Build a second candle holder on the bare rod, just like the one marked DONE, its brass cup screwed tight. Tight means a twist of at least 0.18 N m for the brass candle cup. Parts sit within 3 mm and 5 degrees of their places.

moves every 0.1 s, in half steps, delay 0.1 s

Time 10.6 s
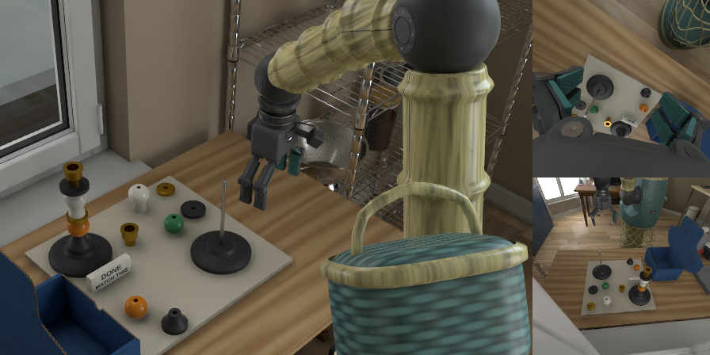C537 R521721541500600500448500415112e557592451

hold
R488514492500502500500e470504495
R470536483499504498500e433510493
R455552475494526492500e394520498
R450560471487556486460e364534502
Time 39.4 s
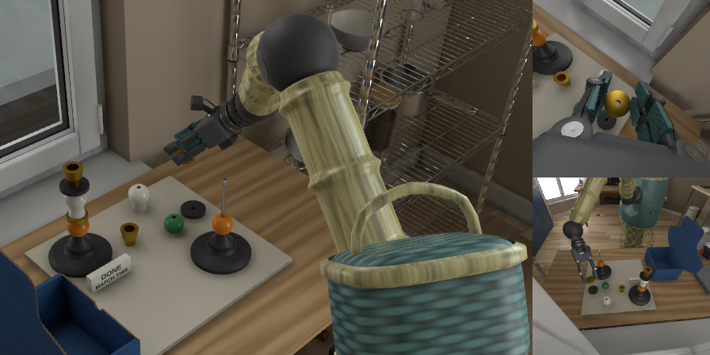C537 R478747609434570526537500593041e524629501

R558432421e535428429
R564440416e538432428
R569456412e539440430
R568472409e542448435
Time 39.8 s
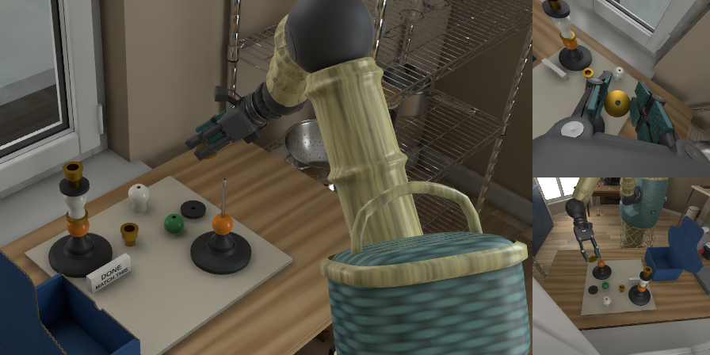C537 R491732592434570526537500593041e532613485

R564492416e540460449
R557508427
R540514447
R524514467e491496489
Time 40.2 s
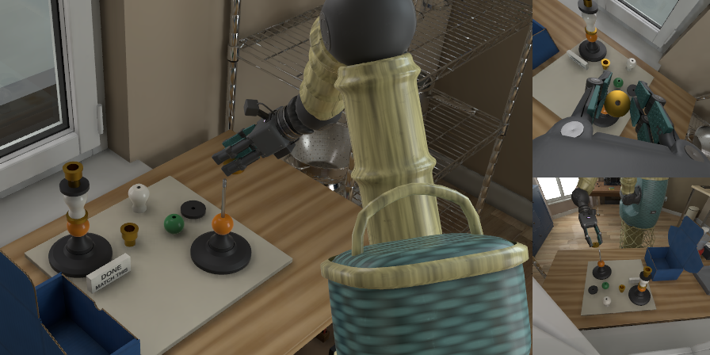C537 R505730574434570526537500593041e541604474

R511510484e473504494
Re484504497
hold
hold
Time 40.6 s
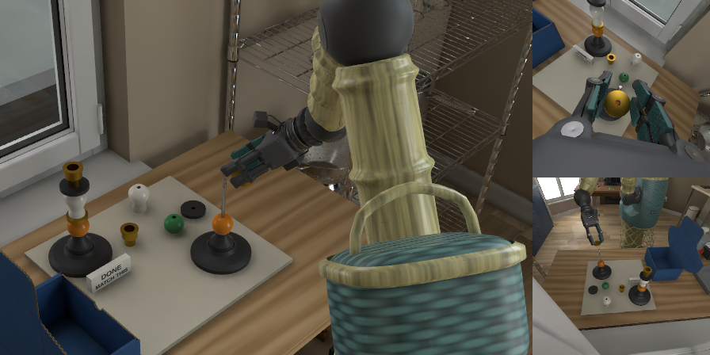C537 R508732570434571525536501593041e539603472

hold
hold
hold
hold
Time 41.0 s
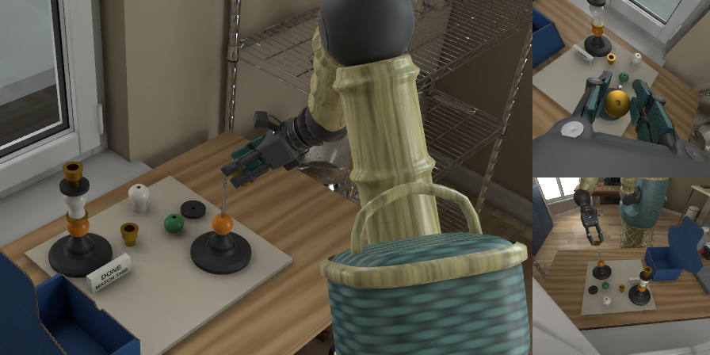C537 R508732570434571525537501593041e539603472

R477500508
R456502516
R456504516
R468502511
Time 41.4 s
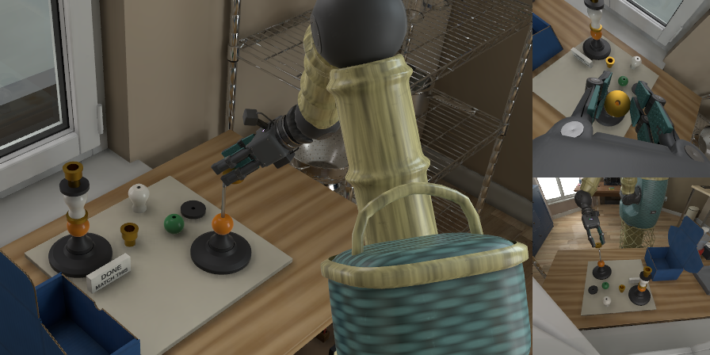C537 R502732572434571525536501593041e537605473

R484502504502500501500
R496506501
R500510500
R500512500
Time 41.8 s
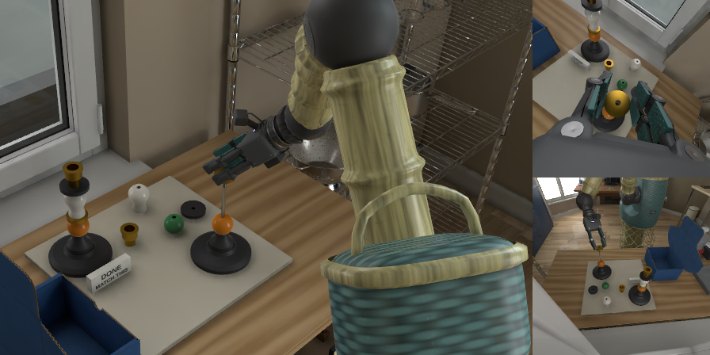C537 R499734573434571526537500593041e535606475

R501512498e493506508
R499514498
R498510499
hold
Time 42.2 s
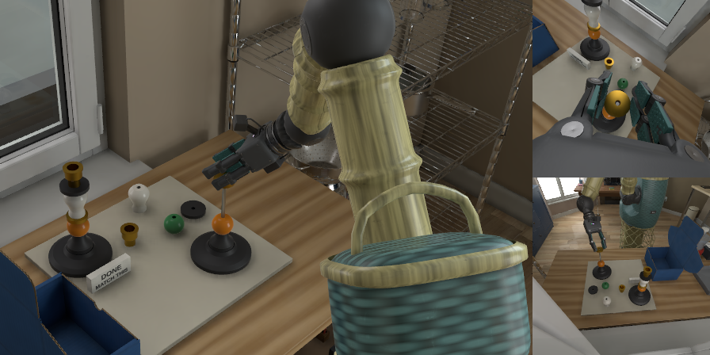C537 R499737574434571526536500593041e535607477

hold
hold
R501520498
R501542498
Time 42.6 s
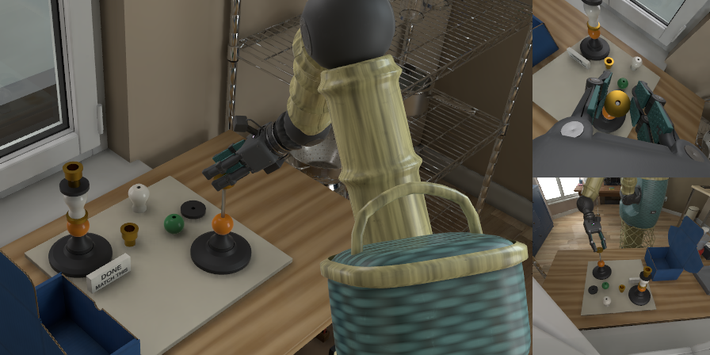C537 R499737574434571526536500593041e535607477

R500560500e498526541
R500566500e495532546
R501564498e495532544
R500556500e497528541
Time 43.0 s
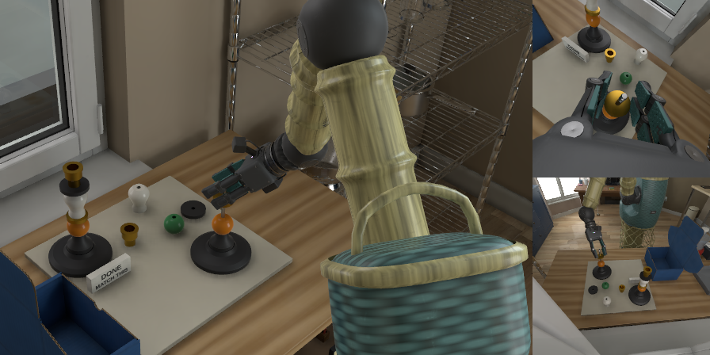C537 R499751573434570526536500593041e535612485

R500540500e496522528
R501522498
R501508498
hold
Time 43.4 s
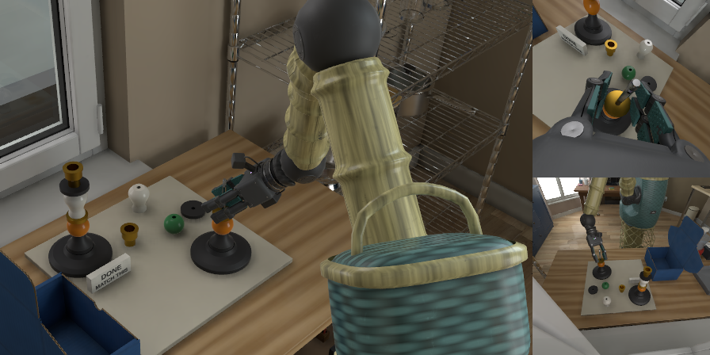C537 R499758573434571526537500593041e534617492

hold
R498500499500500500521
hold
hold
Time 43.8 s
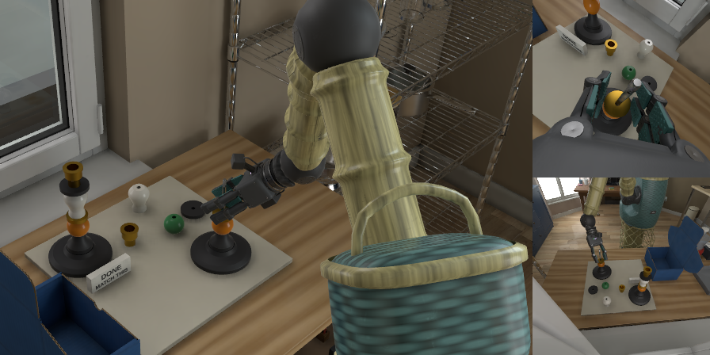C537 R499759574434571526536500593053e534617492

R501498498
hold
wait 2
R501478496
R495454494
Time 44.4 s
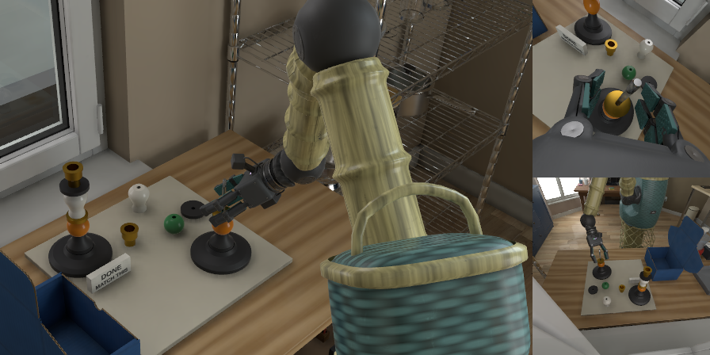C537 R499759574434571526536500593062e534617492

R465440505500498500500e484478460
R430440519500494500505e464490467
R403460539500492500500e451512488
R396480555500490500500e449532512
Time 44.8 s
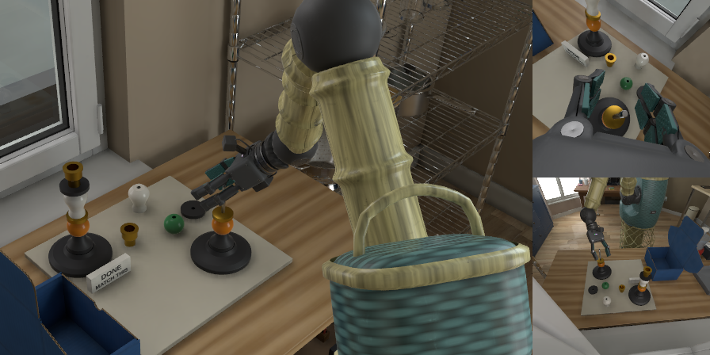C537 R492747575433571524535500594062e531613485

R401504569500488500500e450550537
R407522577500488500500e453566555
R416544582502488501500e456578566
R427556581501490502500e460588572
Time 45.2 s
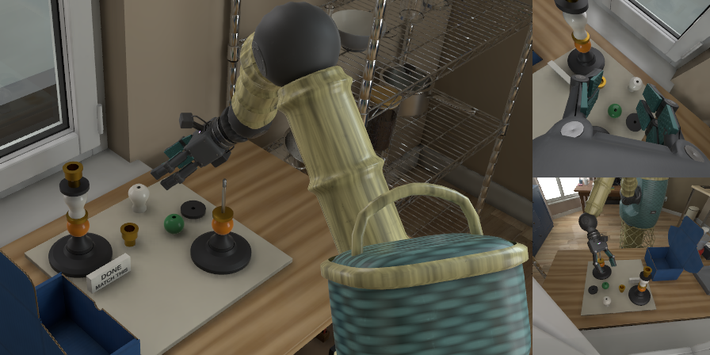C537 R470747589432571518526501596067e519624491

R441566573501492502500
R457568562502494501500
R474554540
R486536521
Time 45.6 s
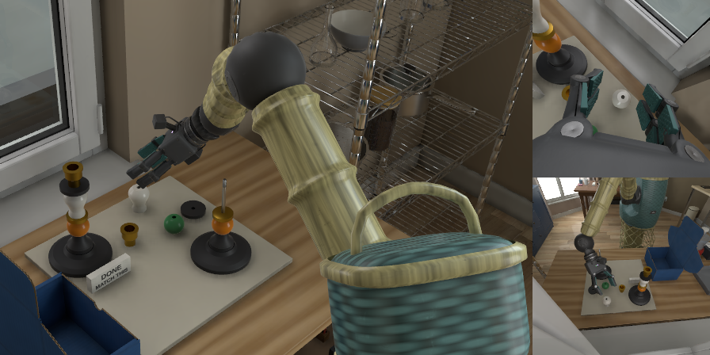C537 R456761605431571513519501598067e512642506

R496516505
R500504500
hold
hold
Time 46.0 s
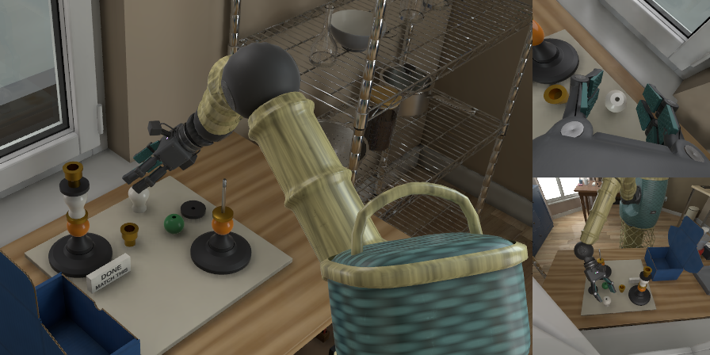C537 R455766608431571514519500598067e511647509

hold
R496518501e494514507
R491538502499500502500e490528514
R487552502
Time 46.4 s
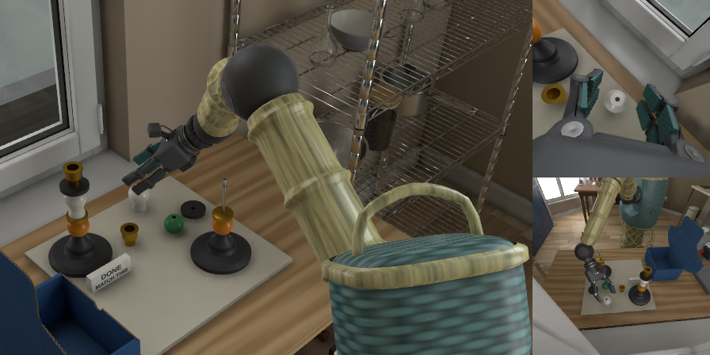C537 R454768608431571514519500598067e511648509

R487548502
R489534501
R494518500
hold
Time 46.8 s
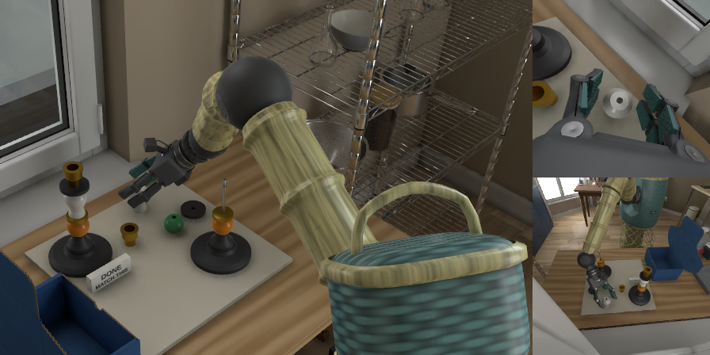C537 R451778609430570513519500598067e509655513

hold
hold
R499500498500500500460
R499500498500500500460
R500498500500500500460
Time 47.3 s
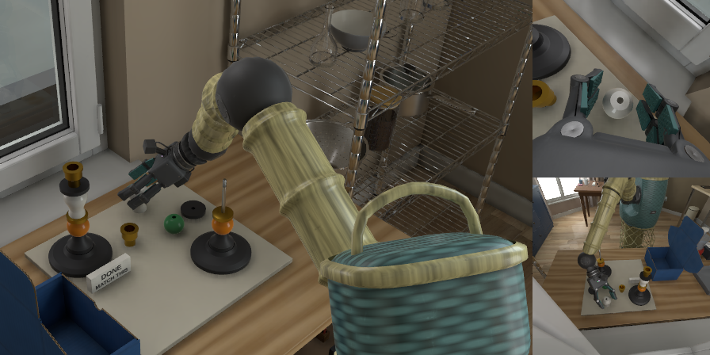C537 R451778609430570514519500598067e509656514

R500498500500500500460
R501498498500500500490
R501498498500500500490
R498498499500500500490
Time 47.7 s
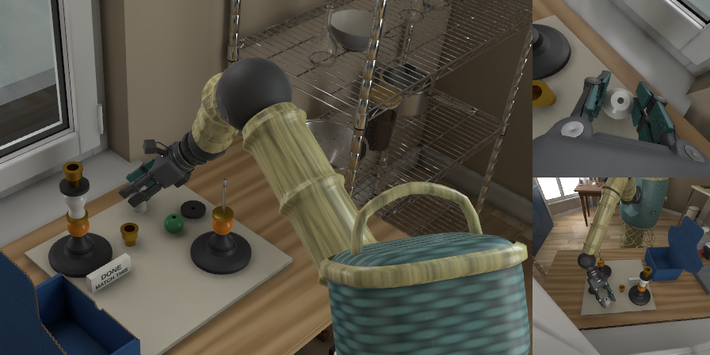C537 R451778609430571513519501598044e509656514

hold
R501498498
hold
hold
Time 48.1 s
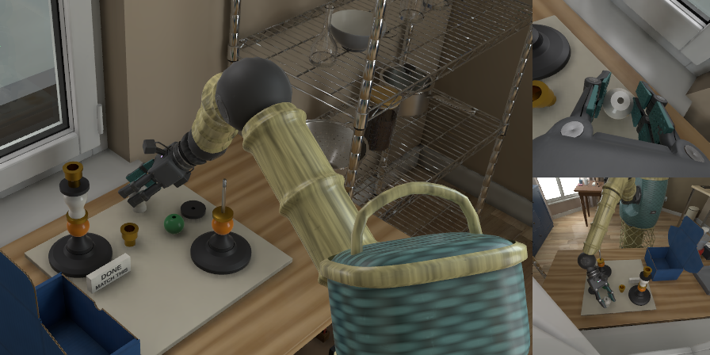C537 R451778609430571513519501598044e509656514

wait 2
R507472498
R520444497e508462479
R542420493e518444474
R558412488501496498500e533434472
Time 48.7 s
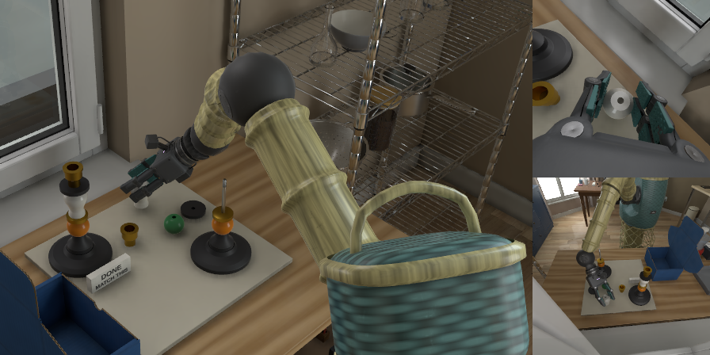C537 R453773609430570513520501598044e510652512

R573412484500494500500e543432473
R579420477500492500500
R581424471500492500500
R585428466498490499500e550440471
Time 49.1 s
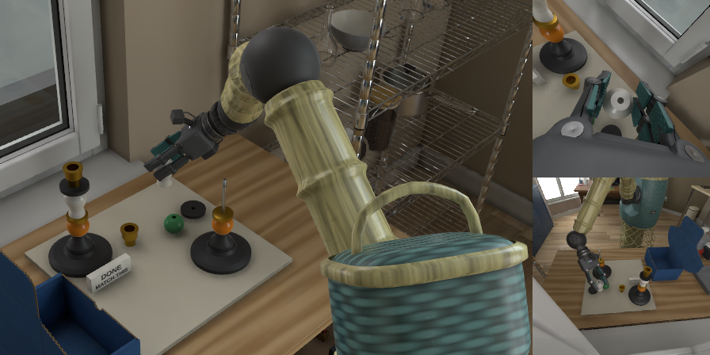C537 R468755605430570512516500599044e519637506

R586432460498490499500e547444468
R586438456500490500500e550444464
R584440447500490500500e550444463
R584444441498490499500e547446460
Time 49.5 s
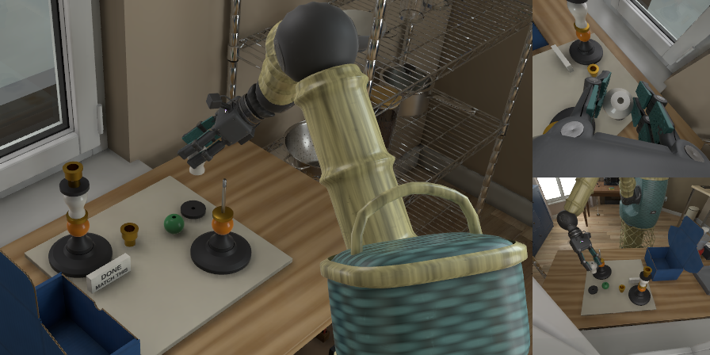C537 R486740597429570507510500600044e530624499

R581448436498490499500e544448455
R578454431498492499500e544452450
R569464433499494498500e537456450
R556472437e530464455
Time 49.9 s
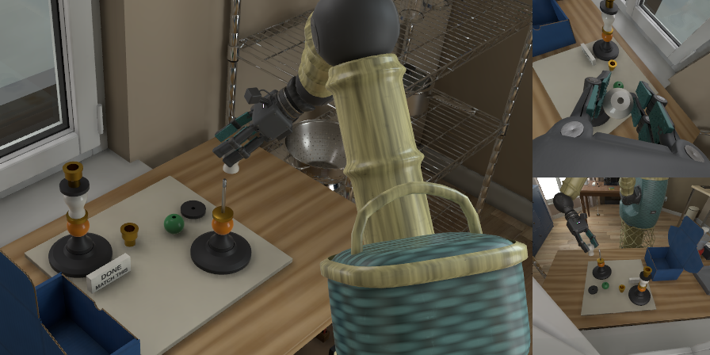C537 R504729584429570503504500600044e541612489

R537482452e518474466
R522490469500498500500e510484480
R511496484e502494492
Re501500498
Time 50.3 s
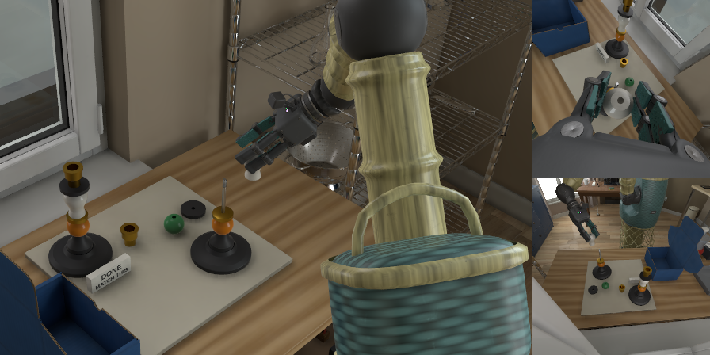C537 R513725573429570502503500600044e545606481

hold
hold
hold
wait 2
R480500498
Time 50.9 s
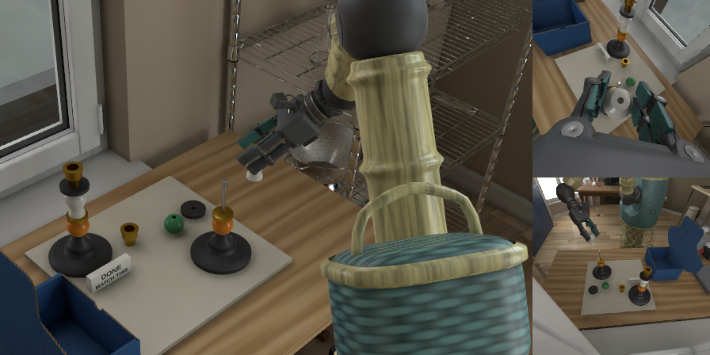C537 R513725573429570501502501600044e546606480

R457502498
R444502500
R446502501
R457500498
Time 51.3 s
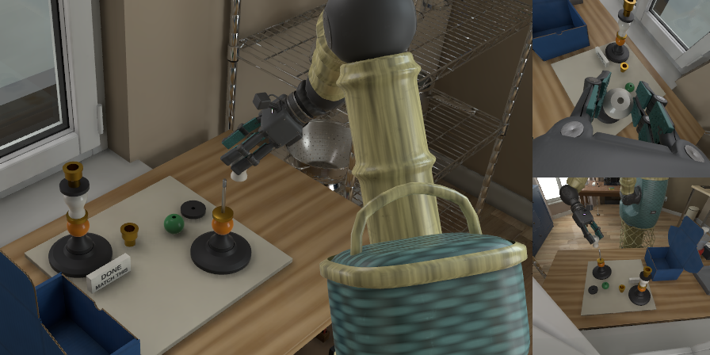C537 R504726573429571501502501600044e542607480

R470500497e484504499
R484502499e489504501
R496506499e496504505
R502510499e500504506
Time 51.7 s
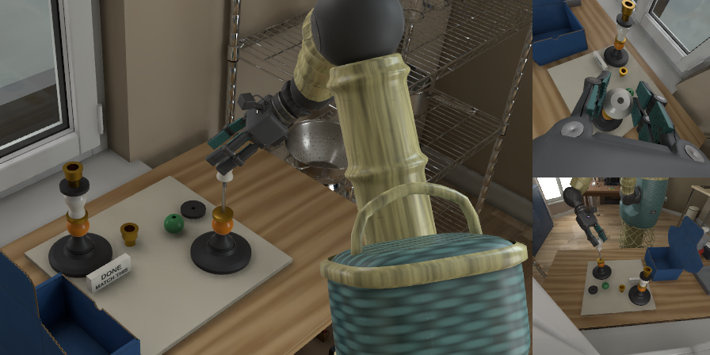C537 R498726573429571501502500600044e538608480

R502512499e502504509
R498514499e502506509
R498514499e500506508
Re498504506
